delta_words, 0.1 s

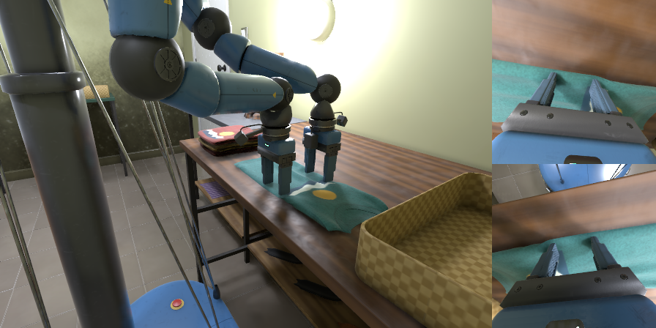R 70 303 655, 2 100 1, -47 0 88, 63. L 195 303 724, 0 100 0, 47 0 -88, 64. Base. Camera 324, -1 35 94, 100 2 0

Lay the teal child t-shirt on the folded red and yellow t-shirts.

R down 3 L down 2 open 1 B500500500
